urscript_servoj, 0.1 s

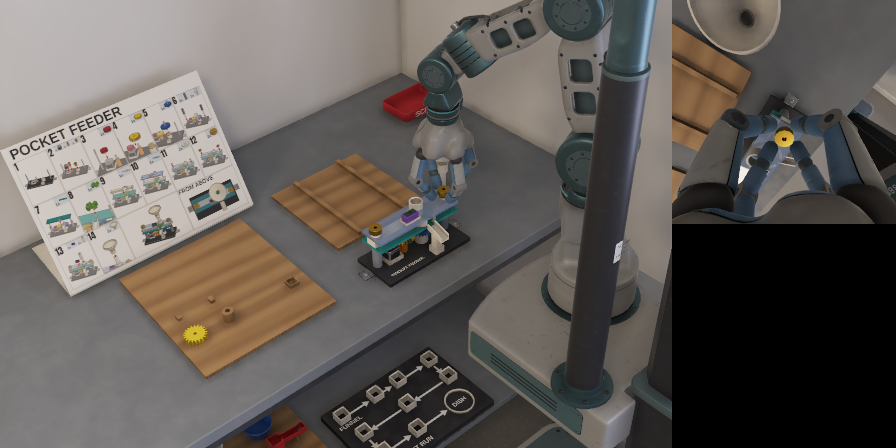R joints 49 -69 4 129 0 48 -146, 437 -27 105, 0 0 -100, -97 24 0, 31, tips 0 -25 157, 25 0 157, 0 25 157, -25 0 157. Torso joints 564. Base. Camera -590 934 1148, 65 -44 -62, -61 -79 -8
servoj([0.8537, -1.2051, 0.0615, 2.2549, -0.0003, 0.8298, -2.5526])
rq_move(205)
set_thumb([0.000, -0.025, 0.157])
set_index([0.025, 0.000, 0.157])
set_middle([0.000, 0.025, 0.157])
set_ring([-0.025, 0.000, 0.157])
set_torso([0.564])
set_base([0.000, 0.000, 0.0000])

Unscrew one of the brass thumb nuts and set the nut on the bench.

servoj([0.8487, -1.1963, 0.0543, 2.2581, -0.0028, 0.8331, -2.1700])
rq_move(202)
set_thumb([0.000, -0.026, 0.157])
set_index([0.026, 0.000, 0.157])
set_middle([0.000, 0.026, 0.157])
